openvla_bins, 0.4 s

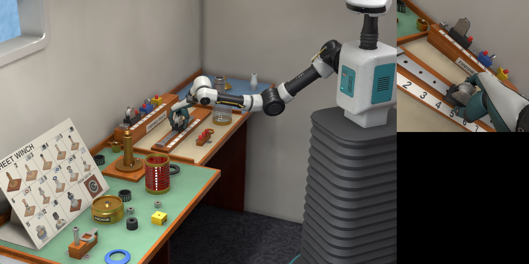R -85 -29 2627, 0 91 42, -93 -16 34, 32, tips 15 22 124, 24 69 126, 7 69 125, -10 43 56, -22 42 51. Base. Camera 1113, 0 -91 -42

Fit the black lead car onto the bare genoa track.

105 149 81 128 128 128 45 128 128 128 128 128 128 128 128 128 128 128 128 128 128 128 128 128 128
